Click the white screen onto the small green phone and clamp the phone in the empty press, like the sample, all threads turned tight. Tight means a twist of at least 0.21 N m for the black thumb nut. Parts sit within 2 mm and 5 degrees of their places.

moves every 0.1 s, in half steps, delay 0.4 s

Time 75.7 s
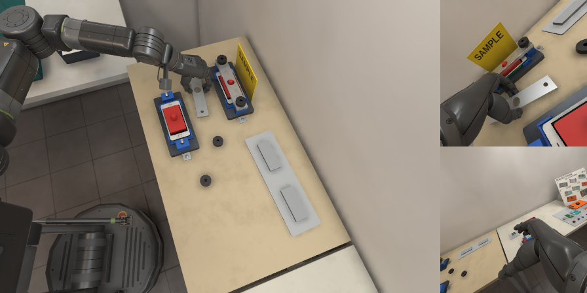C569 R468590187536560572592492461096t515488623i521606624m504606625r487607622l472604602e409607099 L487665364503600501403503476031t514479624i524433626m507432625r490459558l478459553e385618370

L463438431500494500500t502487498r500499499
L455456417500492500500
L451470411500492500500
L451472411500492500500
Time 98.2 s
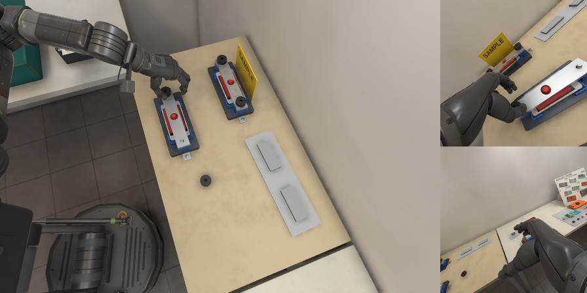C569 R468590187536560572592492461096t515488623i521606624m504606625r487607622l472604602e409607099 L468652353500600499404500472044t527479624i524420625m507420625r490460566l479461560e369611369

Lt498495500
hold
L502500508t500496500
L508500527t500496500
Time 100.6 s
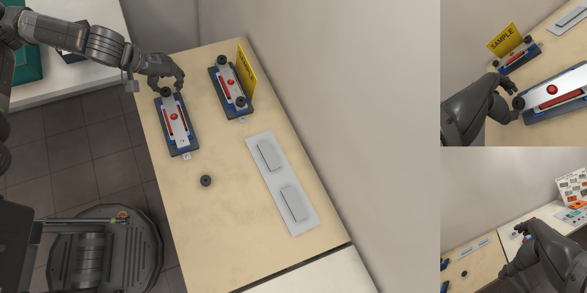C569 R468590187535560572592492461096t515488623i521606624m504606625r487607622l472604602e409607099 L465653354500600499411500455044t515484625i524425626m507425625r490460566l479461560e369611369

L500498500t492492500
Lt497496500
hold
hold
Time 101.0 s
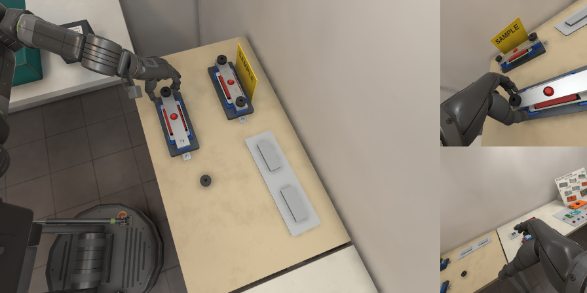C569 R468590187535560572592492461096t515488623i521606624m504606625r487607622l472604602e409607099 L464653353500600500417500445047t520487625i524425626m507425625r490460566l479461560e370612370

hold
L500498500t500497500i500503500m500503500
L500496500t500495500i500505500m500505500
L500496500502500501500t500494500i500506500m500505500
Lt499494500i500506500m500505500
Lt499495500i500506500m500505500
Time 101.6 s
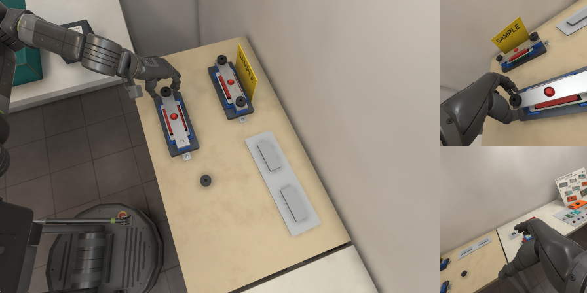C569 R468590187535560572592492461096t515488623i521606624m504606625r487607622l472604602e409607099 L464653353500600500417500444041t515481625i524425626m507425625r490460566l479461560e370612370

Lt500495500i500501500m500505500
Lt500497500m499500500
L499498497500508500500t501485496i499508498m499507497r500499499l500500499
L499498497500522500500t503473490i498516495m499513494r500500497l501500497
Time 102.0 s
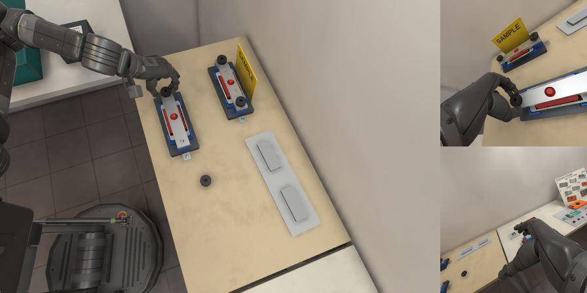C569 R468590187535560572592492461096t515488623i521606624m504606625r487607622l472604602e409607099 L464652353500600500417500444027t515474625i524432626m507431626r490460566l479461560e371612370

L500498500500534500500
L500498500500538500500t502474490i498515495m500514494r500500497
L501498498500540500500m500514495r500500497l501500497
L501498498498538499500t501473490i497515496r500500497
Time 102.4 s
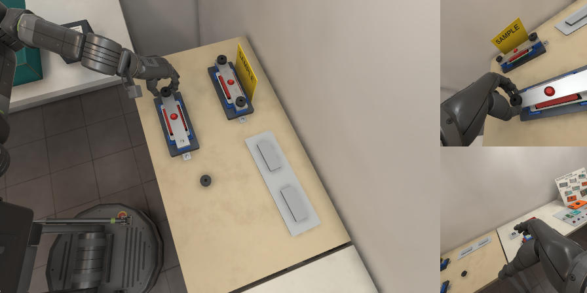C569 R468590187535560572592492461096t515488623i521606624m504606625r487607622l472604602e409607099 L464652353500600500414500449023t515471625i524433625m506432625r490460565l479461559e369612370

L501498498498538499500m500515495r500500497
L501498498500538500500t502471489i497515495r500500497l500500498
L501498498500538500500i497516495m500515494
L501498498500538500500t502470488r499499498l500499498
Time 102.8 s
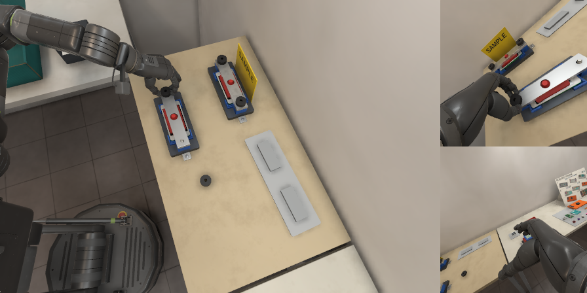C569 R468590187535560572592492461096t515488623i521606624m504606625r487607622l472604602e409607099 L464652353500600500405500470022t516471624i525434625m506433625r490460562l479461555e366610369

L501498498500540500500
L501498498500540500500r500499499l500499499
L501498498500540500500t501475491i498514496m500513495r500499499l500499499
L501498498500538500500
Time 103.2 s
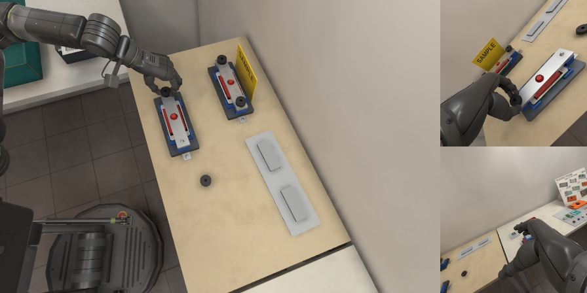C569 R468590187535560572592492461096t515488623i521606624m504606625r487607622l472604602e409607099 L464652353500600500400500498022t515471624i524435625m506433625r491460558l479461553e363609368

L501498498500538500500r500499499l500499499
L501498498500540500500m499513495r500499499l500499499
L501498498500540500500
L501498498500540500500t501470488i498515495m499514494r499499499
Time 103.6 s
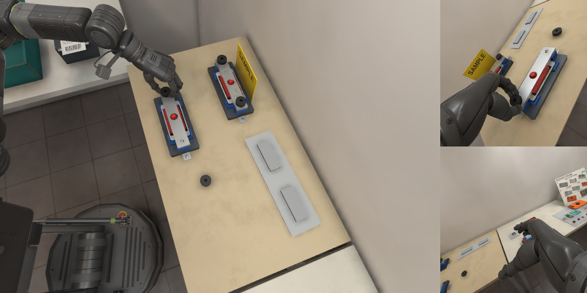C569 R468590187535560572592492461096t515488623i521606624m504606625r487607622l472604602e409607099 L464652353500600500402500521023t515472624i523435626m507433625r490459557l479459552e364610369

L499498497500538500500t501467486i498517494m500515493r499499499
L499498497500538500500t502464484i498518493m500517492
L499498497500540500500r500499500
L501498498500540500500
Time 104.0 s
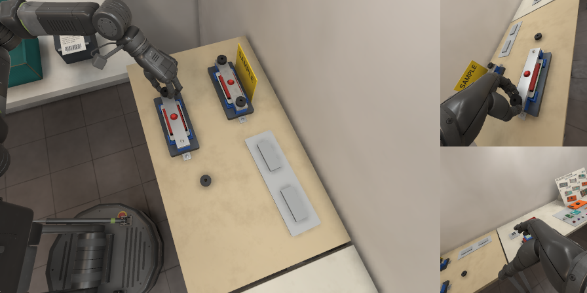C569 R468590187536560572592492461096t515488623i521606624m504606625r487607622l472604602e409607099 L464652353500600500411500545022t516472625i523435626m506434625r490458556l478458551e367611369

L501498498500540500500t501465484m499517493
L500498496502538501500
L500498496502538501500
L500498496500540500500
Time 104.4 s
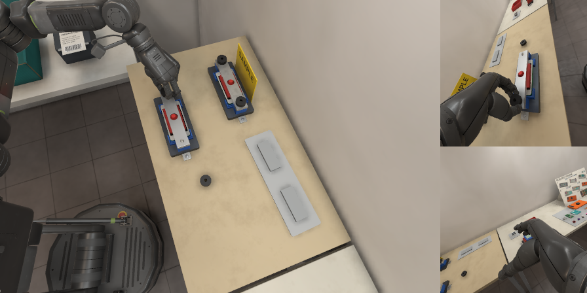C569 R468590187535560572592492461096t515488623i521606624m504606625r487607622l472604602e409607099 L464652353500600500428500569021t517471624i524436625m506434625r490457556l478458551e373613370

L499496497500532500500t498465484
L500496496500518500500
hold
hold
